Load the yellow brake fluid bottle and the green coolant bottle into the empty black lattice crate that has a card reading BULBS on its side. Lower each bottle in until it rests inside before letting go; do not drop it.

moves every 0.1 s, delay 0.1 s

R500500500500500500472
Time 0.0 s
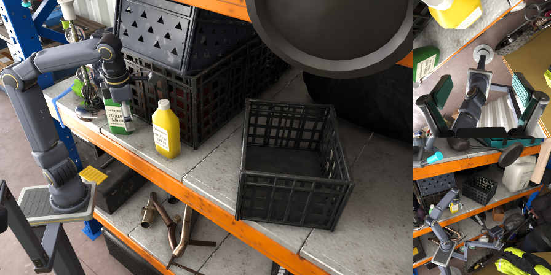C541 R442647440504600507530506405096e371617448

R500499501502499499500
R501498502504498497500
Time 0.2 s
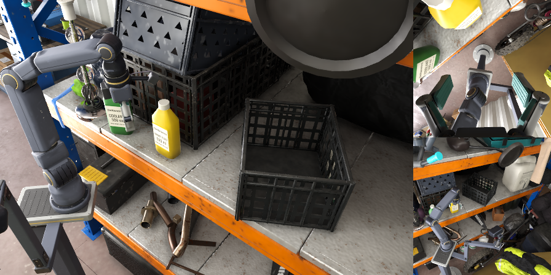C541 R442647441504600508531507405096e371617448

R502497503507498494500
R503496504509497492500
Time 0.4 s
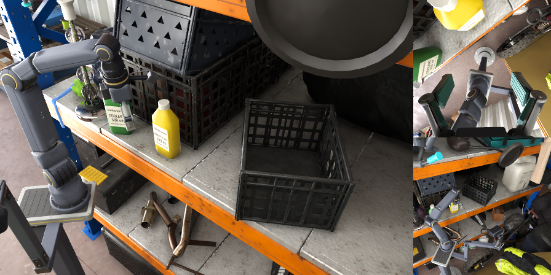C541 R442646441507599512532509406089e370617448

R504496504511496490500
R504495505512496488500
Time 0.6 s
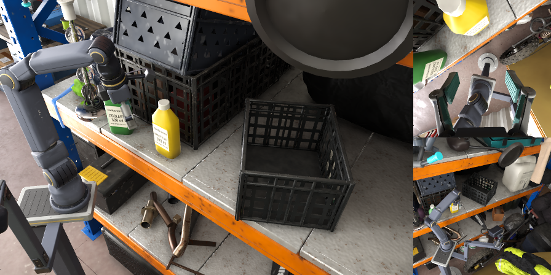C541 R443645442515596522537515408068e368618449

R504494506511496487500
R504494506510496486500
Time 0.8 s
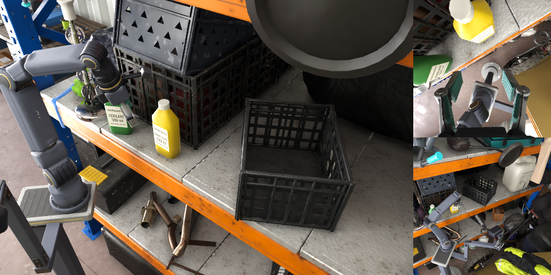C541 R444644444523592531541519411068e365619450

R504495505509496485500
R504495505508496484500
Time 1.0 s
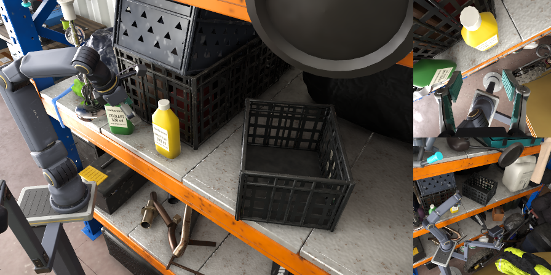C541 R444643444530588537545521413068e364619451

R504494505507497483500
R505494505506498483500
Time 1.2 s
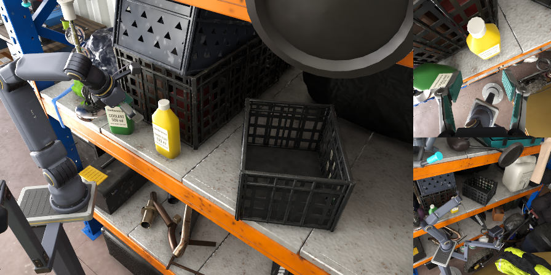C541 R445642446540581543550520416068e360620452

R505495505505499483500
R505496505504499483500
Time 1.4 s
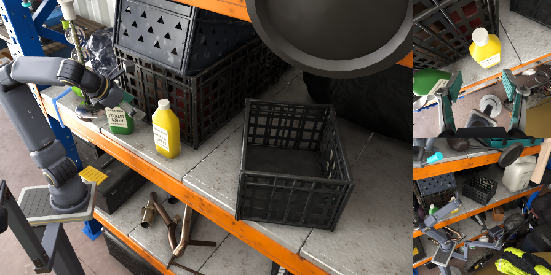C541 R447641447549573547554517417068e357622453

R506496506504499483500
R507497507503500483500
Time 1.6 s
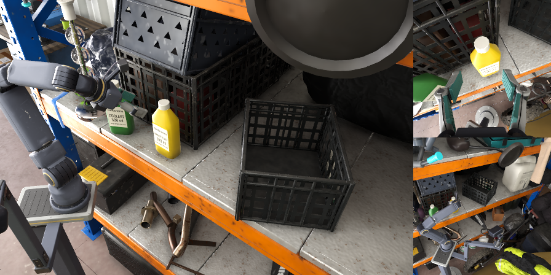C541 R448640448558565550556512418068e353623455

R508498507501501485500
R508500506500501488500
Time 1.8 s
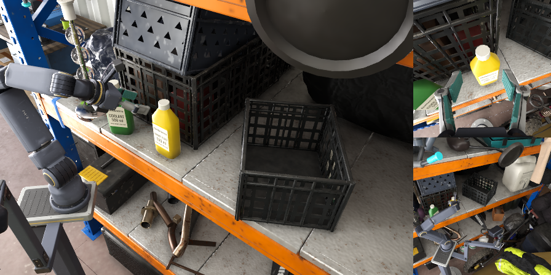C541 R449639450566556551557507418068e349625456

R510503508500500491500
R513506510500500494500
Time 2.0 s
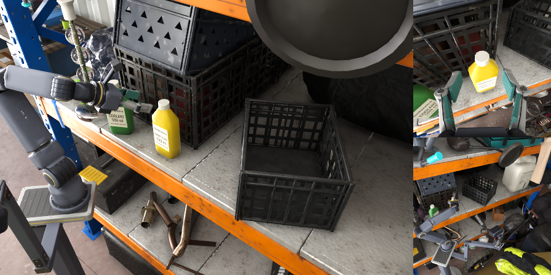C541 R452640452571549551558501418068e347627457

R510506507500501497500
R504503503
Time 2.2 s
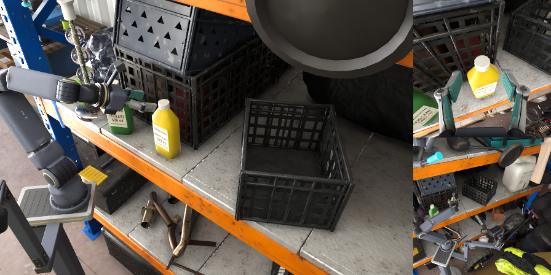C541 R454641454572547550557500418068e347626457

hold
hold
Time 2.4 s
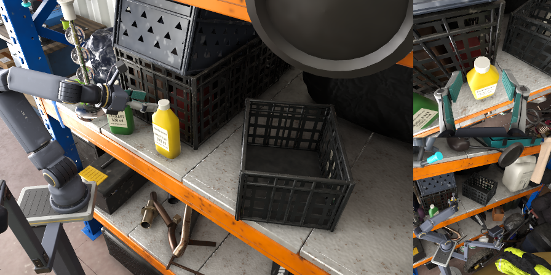C541 R455641454573547550557500418068e347627457

R501501500
R507504504
R513508509500500500486
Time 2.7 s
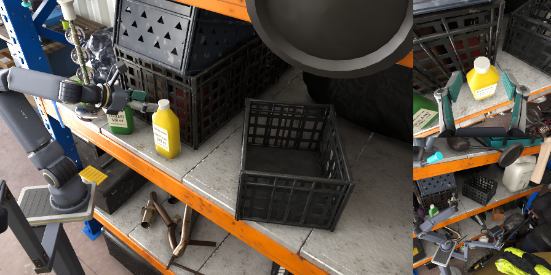C541 R455642454573547550557500418068e347626457

R518511513
R520513514e512494497
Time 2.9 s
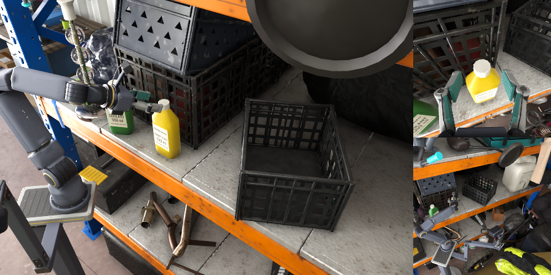C541 R460644457573547550557500418068e349625455

R517511512e511495498
R512508508
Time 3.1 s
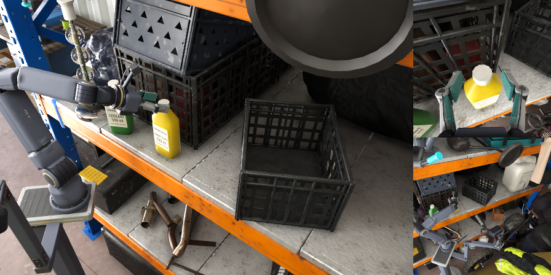C541 R464647460572547550557500418059e352624455

R506504504
hold
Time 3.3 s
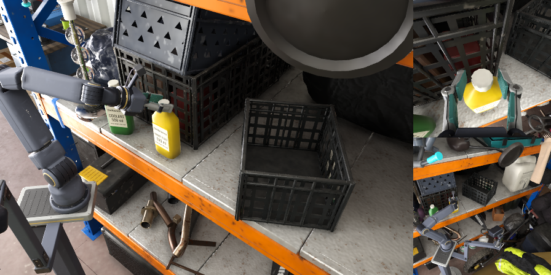C541 R465648461573547550557500418054e353623454

hold
R500500500501500500460
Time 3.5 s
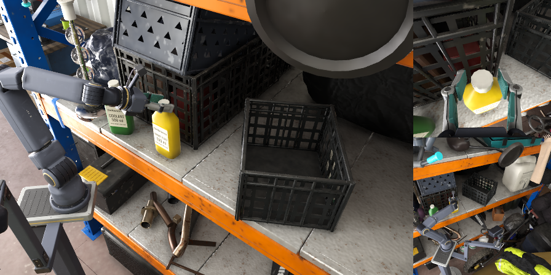C541 R465648461573547550557500418054e353623454

R500500500501500500460
R500500500500500500460
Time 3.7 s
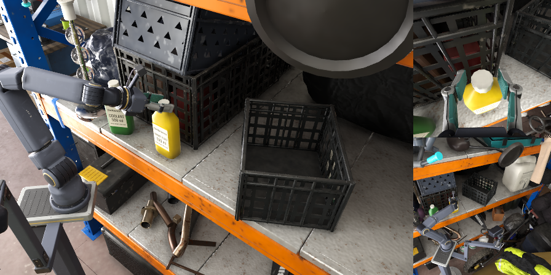C541 R465648461573546551557500418054e353623454

hold
R500500500500500500460
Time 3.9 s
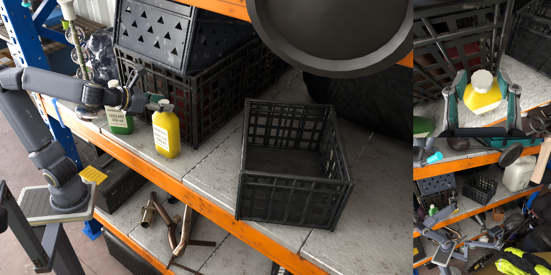C541 R465648461573547551557500418049e353623454

R500500500500500500460
R500500500500500500462
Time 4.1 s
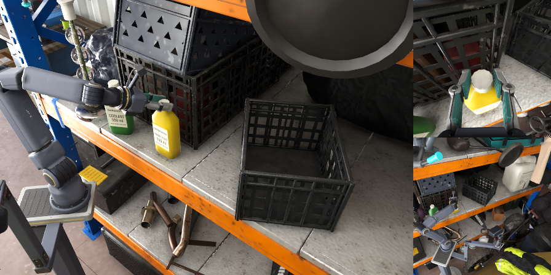C541 R465648461573546551557500418035e353623454

hold
hold
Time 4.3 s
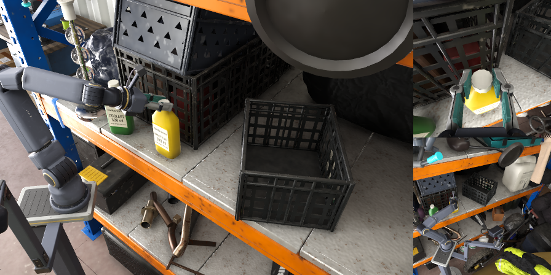C541 R465648461573546551557500418035e353623454

hold
R500499500
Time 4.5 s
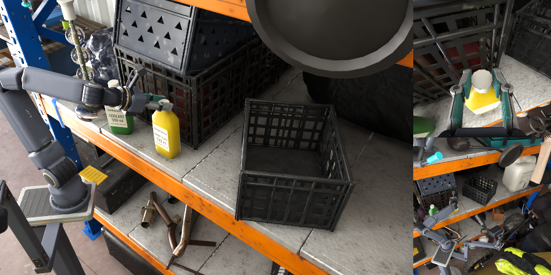C541 R465648461573546551557500418035e353623454

R501492499
R502483497
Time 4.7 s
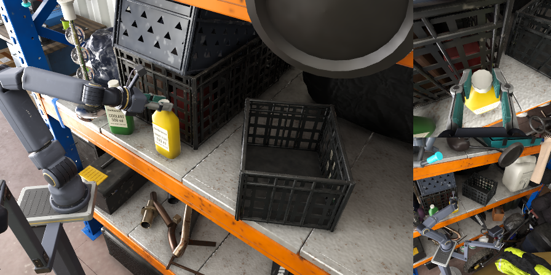C541 R466647461572547551557500418034e353623454

R506475493500501500500
R510470489500503500500
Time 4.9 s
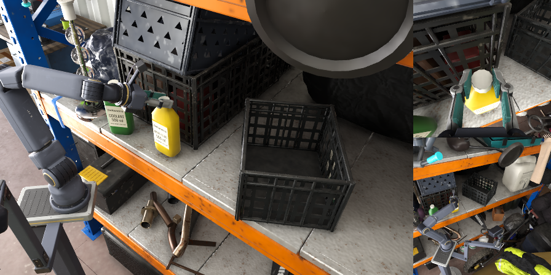C541 R466644460572548550557501418034e354623454

R511472488500503499500
R510479490500503499500
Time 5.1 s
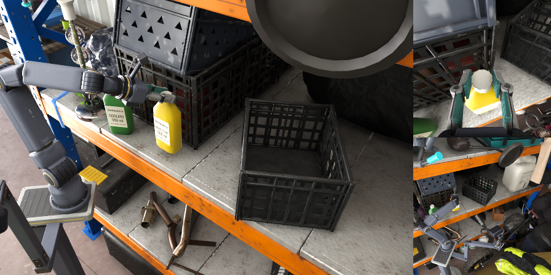C541 R469637458573548548555501417034e356622453

R507488494
hold
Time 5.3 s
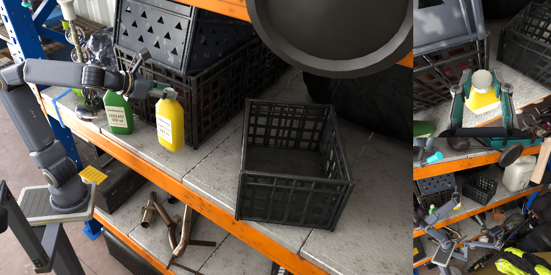C541 R471633456574548547553500415034e359621452

hold
hold
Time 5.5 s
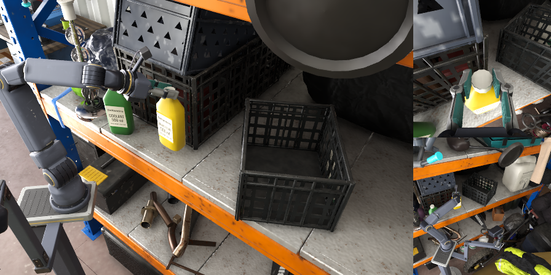C541 R471633456574548547553500415034e359620452

R505491495500502500500
R512482489500504500500
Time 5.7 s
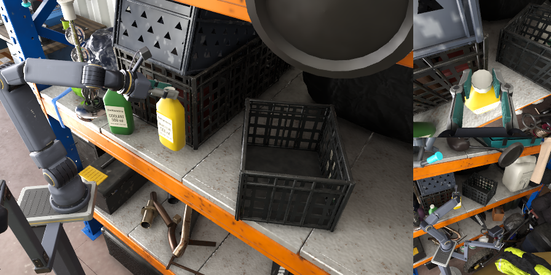C541 R472632455575548546552500415034e360620452

R519475484499505500500
R524469482500506499500
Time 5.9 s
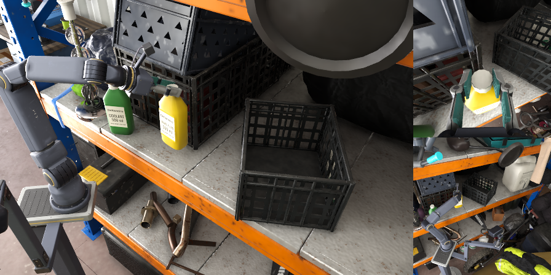C541 R476626452576549543549500413034e365619450

R529464483501507499500
R533461487501508498500
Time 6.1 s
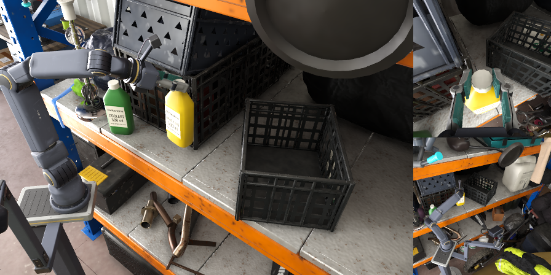C541 R481621448577549540546500411034e368618448

R537461492501508496500
R539462498502508495500
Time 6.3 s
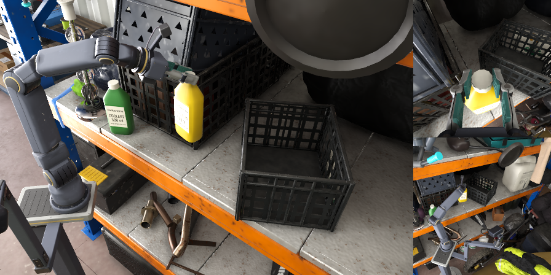C541 R488613446580549535540500408034e375616443

R541463502502508493500
R541465505503507492500
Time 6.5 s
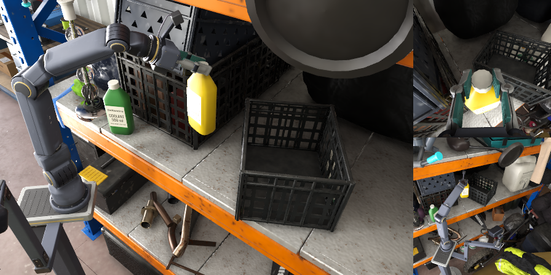C541 R500603446585545529533499405034e388616434

R539471506503506492500
R536477505503505492500
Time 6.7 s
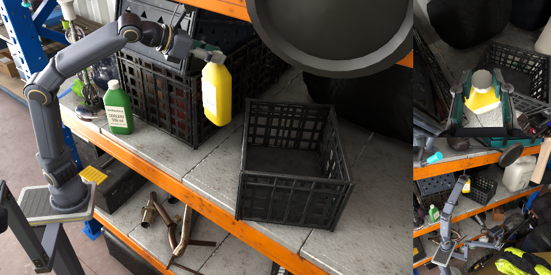C541 R506598447587541526529500404034e393617431

R536482504503504491500e537510500
R541488502502504491500e539513510
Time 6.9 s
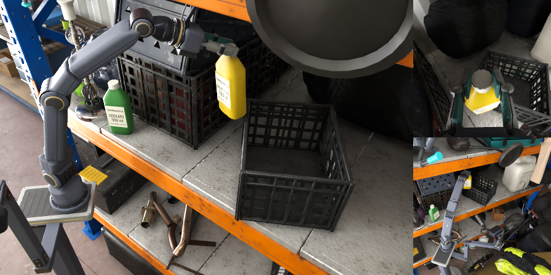C541 R514594447590535524525501403034e402619428

R544496502501505492500e541516515
R542508502500504495500e536516513
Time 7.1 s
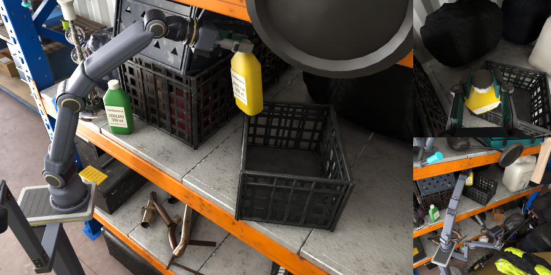C541 R527593448594529520521500402034e415624432

R537519499500504497500e528515509
R532531497500503501500e519511505
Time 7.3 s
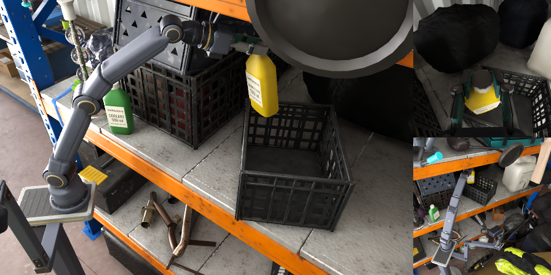C541 R535597448595527517518500402034e422627434

R527540496499502505500
R522546497499502507500
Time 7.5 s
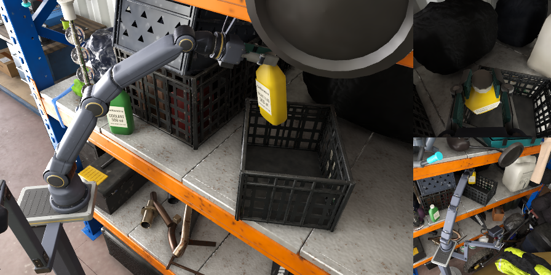C541 R542606447594530516517500401034e426629435

R517549498499502507500
R513550498499501508500
